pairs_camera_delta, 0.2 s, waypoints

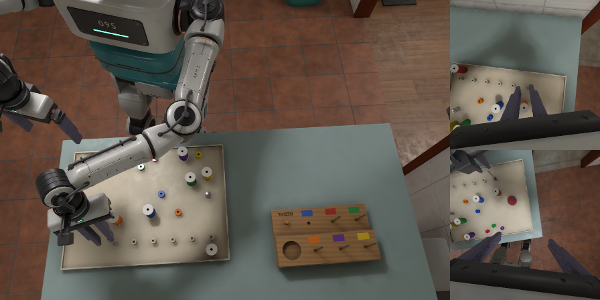R -442 -46 873, 0 39 92, -97 -23 10, 128. L -316 229 889, 9 59 80, -95 30 -12, 23. Base. Camera 1030, 0 -38 -92

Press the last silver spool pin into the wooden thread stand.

R: position x=+1 y=+0 z=+0 | L: position x=-3 y=+3 z=+5 rotation rx=-0.4 ry=-0.1 rz=+0.3
